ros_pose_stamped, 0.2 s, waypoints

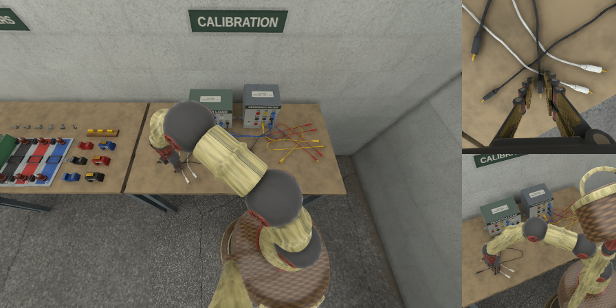R 461 450 27, 0 0 -100, -65 -76 0, 21. Base. Camera 42 192 924, 46 -5 -88, -10 -100 1
pose: {position: {x: 0.4605, y: 0.4501, z: 0.0268}, orientation: {x: -0.937, y: 0.348, z: 0.000, w: 0.001}}
gripper: {position: 0.0215}
base: {forward: 0.0000, left: 0.0000, turn_left: 0.000}

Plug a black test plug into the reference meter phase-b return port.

pose: {position: {x: 0.4599, y: 0.4488, z: 0.0229}, orientation: {x: -0.938, y: 0.348, z: -0.001, w: 0.002}}
base: {forward: 0.0002, left: 0.0000, turn_left: -0.001}
